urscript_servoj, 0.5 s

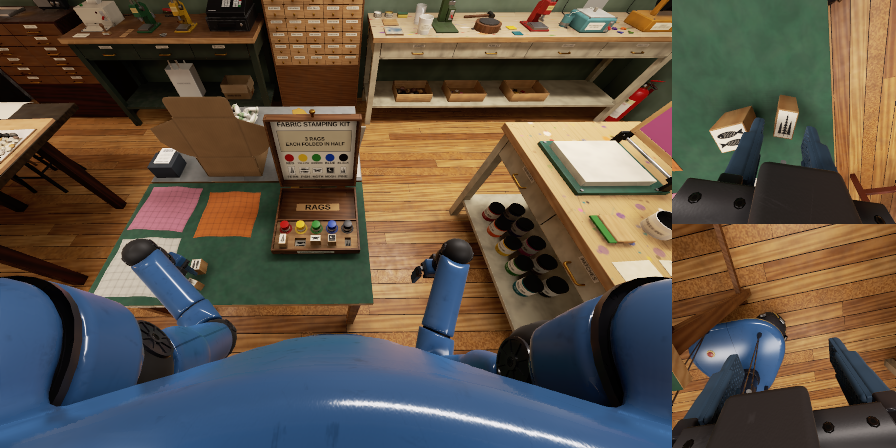R joints 22 -8 114 0 -106 -22, 360 -330 872, 0 0 -100, 0 -100 0, 94. L joints 49 10 95 0 -105 -159, 353 527 881, 0 0 -100, -94 34 0, 43. Torso joints 745. Base. Head 0 58. Camera 99 0 1657, 53 0 -85, 0 -100 0
servoj([0.3892, -0.1386, 1.9841, 0.0010, -1.8439, -0.3890]) # right
rq_move(0) # right
servoj([0.8512, 0.1697, 1.6617, 0.0012, -1.8335, -2.7730]) # left
rq_move(139) # left
set_torso([0.745])
set_base([0.000, 0.000, 0.0000])
set_head([0.0014, 1.0122])

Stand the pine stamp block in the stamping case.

servoj([0.8495, 0.1541, 1.5800, 0.0012, -1.7361, -2.7710]) # left
set_base([0.000, 0.000, 0.0001])
set_head([0.0041, 1.0116])
